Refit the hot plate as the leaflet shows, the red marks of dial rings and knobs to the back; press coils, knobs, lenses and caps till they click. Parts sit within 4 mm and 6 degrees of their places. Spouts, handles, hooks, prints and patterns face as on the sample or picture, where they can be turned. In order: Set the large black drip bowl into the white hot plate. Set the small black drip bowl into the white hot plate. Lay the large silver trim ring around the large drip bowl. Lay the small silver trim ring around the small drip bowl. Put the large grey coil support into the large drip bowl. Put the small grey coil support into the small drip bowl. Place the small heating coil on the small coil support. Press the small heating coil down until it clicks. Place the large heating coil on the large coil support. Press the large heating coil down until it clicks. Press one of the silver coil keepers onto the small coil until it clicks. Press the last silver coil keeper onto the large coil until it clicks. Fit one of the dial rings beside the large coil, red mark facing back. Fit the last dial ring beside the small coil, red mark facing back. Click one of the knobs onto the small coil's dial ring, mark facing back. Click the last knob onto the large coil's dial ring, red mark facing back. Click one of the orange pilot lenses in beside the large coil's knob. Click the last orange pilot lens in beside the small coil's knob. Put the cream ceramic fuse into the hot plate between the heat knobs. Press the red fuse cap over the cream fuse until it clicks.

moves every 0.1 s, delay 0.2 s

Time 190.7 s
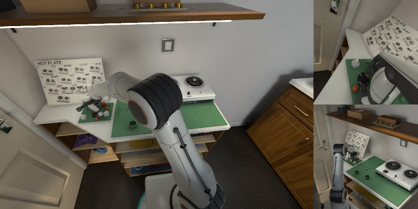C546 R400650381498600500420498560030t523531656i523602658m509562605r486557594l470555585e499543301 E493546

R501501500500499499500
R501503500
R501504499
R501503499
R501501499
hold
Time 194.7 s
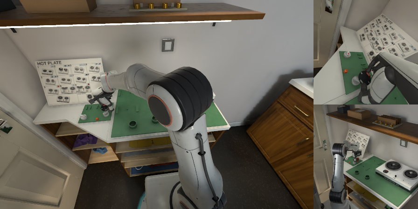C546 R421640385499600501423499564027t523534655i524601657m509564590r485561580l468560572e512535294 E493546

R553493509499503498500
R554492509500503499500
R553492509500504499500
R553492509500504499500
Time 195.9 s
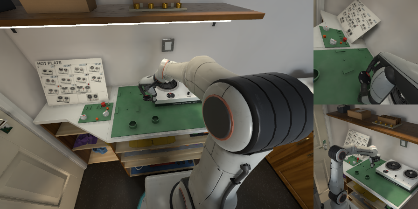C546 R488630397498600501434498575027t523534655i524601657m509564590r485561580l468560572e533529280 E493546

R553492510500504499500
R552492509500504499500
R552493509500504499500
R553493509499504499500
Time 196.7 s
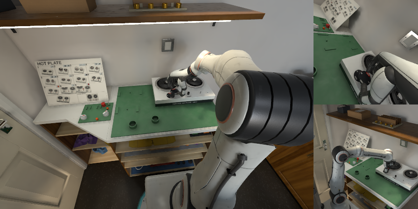C546 R531624405498600501443498582027t523534655i524601657m509564590r485561580l468560572e538529283 E493546

R552492509500504499500
R553493509500504499500
R551496509500504499500
R546501508500504500500
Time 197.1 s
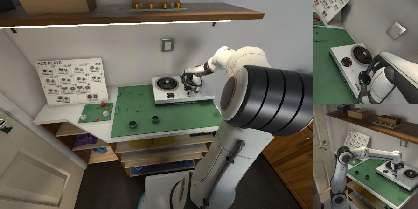C546 R553620409499600501448498585027t523534655i524601657m509564590r485561580l468560572e544531289 E493546

R534513506
R521523503500502499500
R508523501
R501516499t500510497m500500499
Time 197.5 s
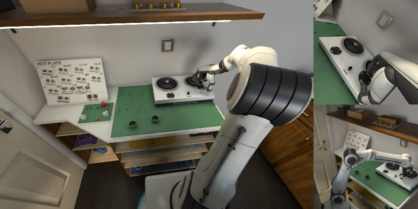C546 R575621413498600501452498588027t523534655i523601657m509564590r485561580l468560572e550534296 E493546

R499507499
hold
R499499499
hold
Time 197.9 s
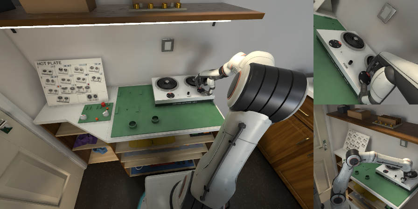C546 R578629414499600501453499588027t523534655i523601657m509564589r485561580l468560572e552536299 E493546

hold
hold
R499499499
R498499499
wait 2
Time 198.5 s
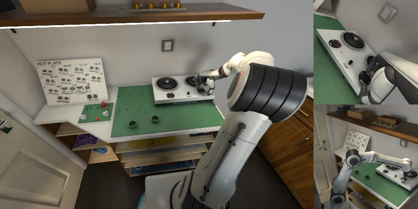C546 R578629414499600501453499588027t523534655i523601657m509564589r485561580l468560572e552535298 E493546

hold
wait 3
R501501499500500502500
R502503499500500504500
R502505499
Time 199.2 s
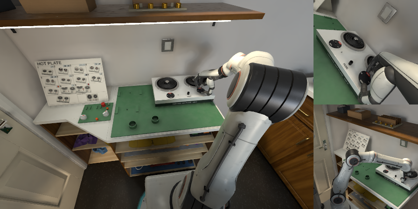C546 R577629414499600501453498588027t523534655i523601657m509564589r485561580l468560572e552535298 E493546

R501506499
R500507499
R500507499
R500506499
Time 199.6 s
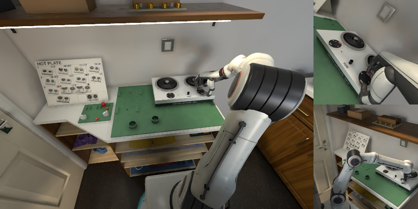C546 R578631414495600501453497588027t523534655i523601657m509564589r485561580l468560572e553536300 E493546

R499504499
R499502499
hold
hold
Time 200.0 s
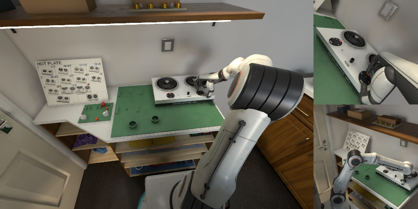C546 R578634414495600501453497588027t523534655i523601657m509564589r485561580l468560572e554537301 E493546

hold
R500498499t500505498i501495498
R500496499t499500500i500499500
R500496499t500499500i500501502
R500495499t500498500i499502504
R500489499t500497501i499503505m500500501r500500501l500500501
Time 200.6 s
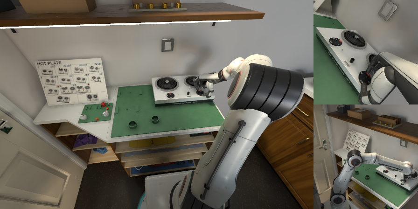C546 R578634414496600501453497588028t523534655i524601657m509564589r485561580l468560572e554537300 E493546

R498482498t498496505i499503505m500499507r500498506l500500504
R489476496500502500500i499501502m500499508r500498505l501497507
R478475494499504500500t501502499i501497494m500498515r500497512l502496511
R463483491499507500500t502506495i501495493
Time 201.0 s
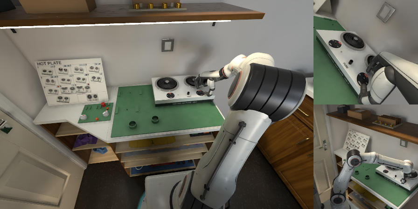C546 R578631414496600501454497589031t523531656i523604661m509564589r485561580l468560573e553536299 E493546

R451495489500509499500i501495495
R445501488500509499500i501496499
R444502488500510500500i500495500
R446502488500510500500i500497500
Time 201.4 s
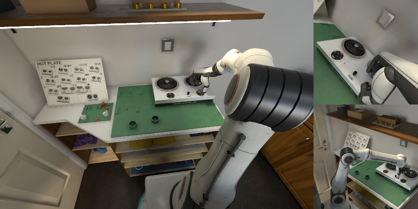C546 R563623411496600501463498593025t523535655i523600656m509561605r485557593l470556585e545531290 E493546

R446502487500509500500t501502500i500498500
R447501488500509500500t500503500m500500499
R449501489500510500500t500502500m500501500
R450501489500509501500t500501500i500498500m500500499
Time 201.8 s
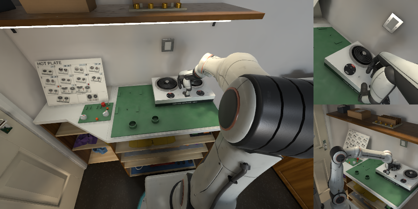C546 R539625406497600501477498597022t523535654i524596656m509562606r485557594l470556585e537528278 E493546

R451501489500509501500i500499500m500500501
R453501490500509500500i500501500
R454501490500509500500i500501500
R453502489500509501500
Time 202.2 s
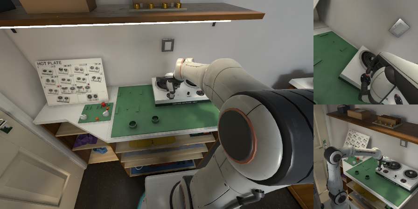C546 R520625402498600501489499599019t524538654i524595656m509562605r485557594l470556585e535528271 E493546

R450503488499509501500
R447503488499509501500
R446502489499510500500
R447502489500510500500
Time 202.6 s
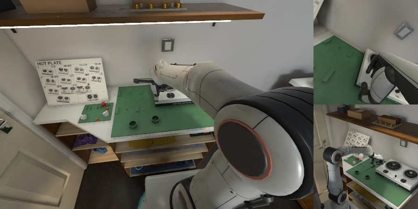C546 R497627397499600501505499600020t524538654i524596656m509562606r485557594l470556585e533528271 E493546

R447502489500510500500
R447502488499510501500
R448502488499510501500
R447503488499509500500
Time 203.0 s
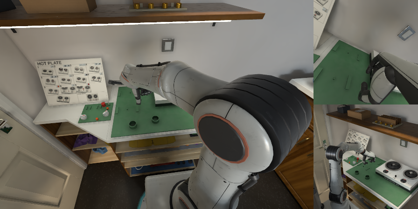C546 R473628392500600502520498598020t524538654i524596656m509562606r485557594l470556585e527529278 E493546

R447503489499509500500
R447502489499509501500
R447502488499510501500
R448503488499510500500
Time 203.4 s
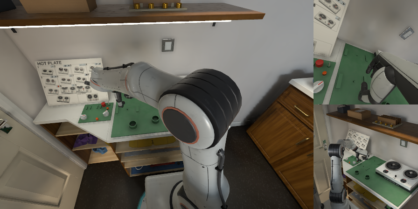C546 R450629387500600501535499594020t524538654i524596656m509562606r485557594l470556585e514532286 E493546

R449506489499509500500
R456511490499507500500
R470520493500505501500
R483525496500503501500
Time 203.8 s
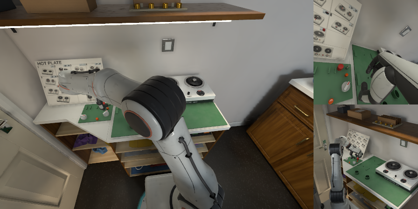C546 R427630382501600500549499587020t524538654i524596656m509562606r485557594l470556585e497541293 E493546

R494522499
R499514500
R502505499500500501500
R502500499
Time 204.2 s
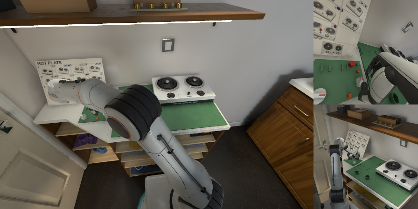C546 R417640381501600500554499584020t524538654i524596656m509562606r485557594l470556585e488548297 E493546

hold
hold
hold
hold
R502499500
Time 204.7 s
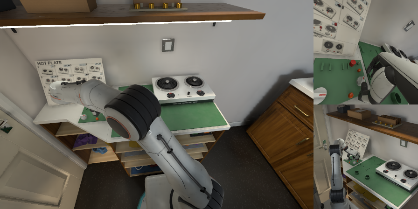C546 R417642381500600500554500584020t524538654i524596656m509562606r485557594l470556585e488548297 E493546

R503499500
hold
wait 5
R501504499
R501509498
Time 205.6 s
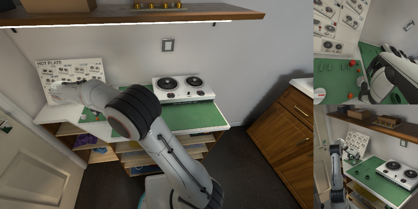C546 R418642381500600500554500584020t524538654i524596656m509562606r485557594l470556585e488548297 E493546

R501511498
R501508499500499501500
R501504500
R501500500
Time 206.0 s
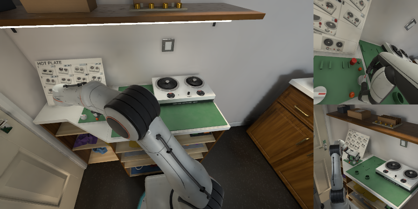C546 R418646380500600500553500585020t524538654i524596656m509562606r485557594l470556585e487548297 E493546

hold
Rt500503500i500497500
Rt501505500i501495500
hold
Ri500495500
Rt500501500i500495500
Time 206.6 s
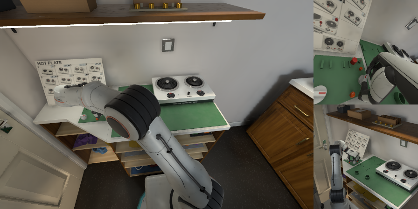C546 R418646381500600500553500585016t524540654i524593657m509562606r485557594l470556585e487548297 E493546

Rt500499500i500498499m500500499
Rt500504498i501495497m500500496r500500497l501500497
Rt501508496i502491495m500499495r500500496
Rt501510496m500500495r500500496l501501496
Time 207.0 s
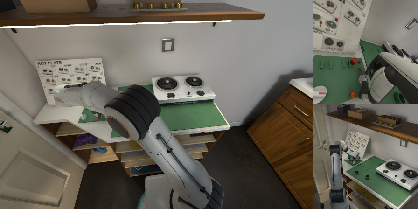C546 R418646381500600500553500585013t524541655i525590657m509562606r485557594l470556585e487548297 E493546

Rt501512496i502489496m500500495r500500496l501501496
Rm500500495r500501496
Rm500500496r500501496l501501497
Rm500500496r500501496l500501497
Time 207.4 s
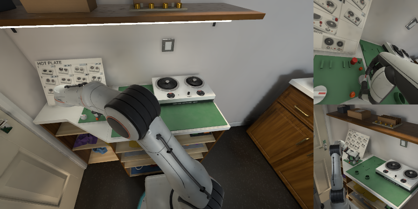C546 R418646381500600500553500585013t524541654i525590656m509562599r486557589l470556580e487548297 E493546

R501498499m500500496r500501496l500501497
R501491499m500500496r500501496l500501497
R504483500
R513476502500499500500m500501497r500501497l500501497
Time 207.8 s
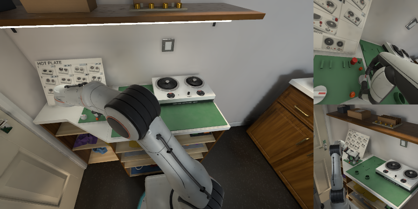C546 R418646381500600500553500585013t524541655i525590657m509562594r486558584l470558577e487548297 E493546

R525474505500497500500
R539479508500495500500m500502498r499502498
R549486510500494500500
R554490510500494500500
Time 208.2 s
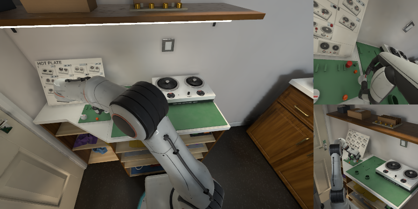C546 R423638382500600500551500586013t524541655i525590657m509562590r486559580l469559573e493544295 E493546

R554490510500494500500
R554490510500494500500
R554490510500494499500
R554490511500494499500
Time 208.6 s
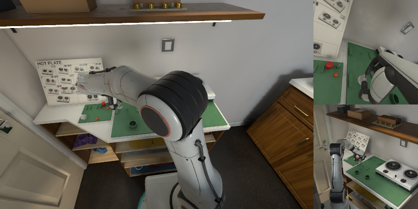C546 R445633386499600500543501590014t524541655i525590657m509564589r485560579l469559572e509535289 E493546

R553490511501494500500
R554490510501494500500
R555490510501494499500
R554490511500495499500
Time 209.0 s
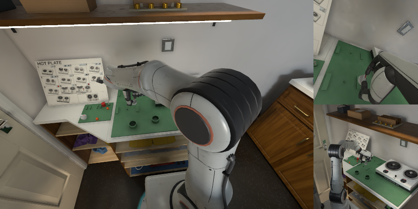C546 R467629391499600499533501594014t524541655i525590657m509564589r485560579l469559572e523530282 E493546

R554490511500495499500
R554490511501494500500
R554490510501494500500
R554490511500494499500
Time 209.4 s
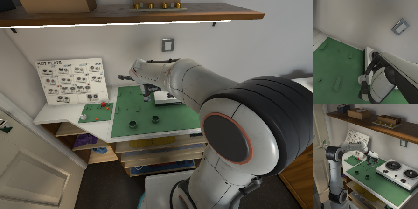C546 R491625396499600499525501597014t524541655i525590657m509564589r485560579l469559572e531528275 E493546

R553491511500494499500
R554491511501494499500
R554490510501494499500
R554490510501494499500
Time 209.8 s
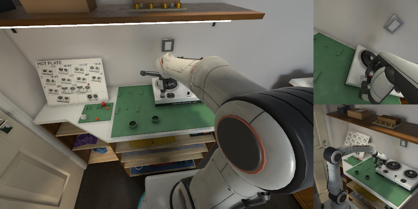C546 R514621401499600499515502599014t524541655i525590657m509564589r485560579l469559572e534528271 E493546

R553491511500494499500
R554491511500494499500
R554491511500494499500
R553491510501494499500
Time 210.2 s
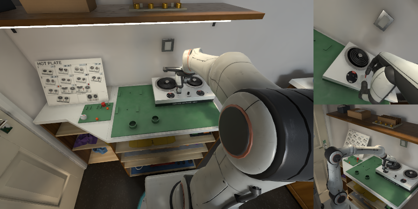C546 R534618405499600499507501600014t524541655i525590657m509564589r485560579l469559572e535528273 E493546

R553492510500494500500
R553494510500494500500
R550498510500494499500
R537511507500495499500
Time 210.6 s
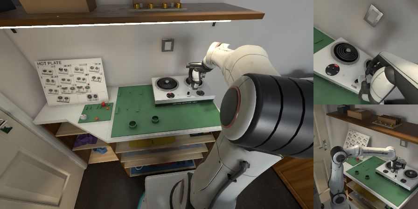C546 R560614410498600499496501600014t524541655i525590657m509564589r485560579l469559572e539529281 E493546

R523523504
R511524501501499499500
R503517500
R499508499
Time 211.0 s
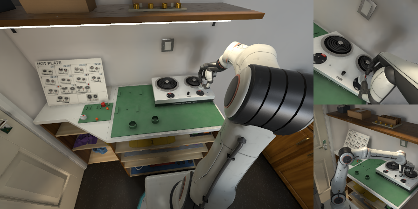C546 R576618414498600498489502599014t524541655i525590657m509564589r485560579l469559572e545532290 E493546

hold
hold
hold
hold
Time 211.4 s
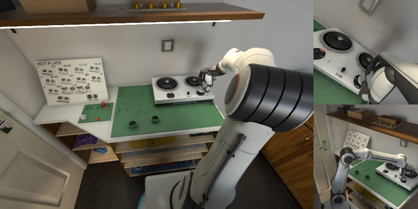C546 R578623414499600499488501599014t524541655i525590657m509564589r485560579l469559572e546532291 E493546

R499499499
R498499499
hold
hold
hold
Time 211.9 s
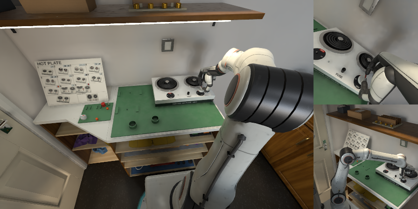C546 R577623414499600499488501599014t524541655i525590657m509564589r485560579l469559572e546532291 E493546

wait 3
R501502499498502500500
R501505500497503500500
R501506500498502499500
R500506499499501499500
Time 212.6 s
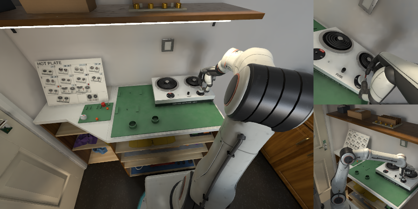C546 R577624414499600497490503599014t524541655i525590657m509564589r485560579l469559572e546532291 E493546

R500506499
R500506499
hold
hold
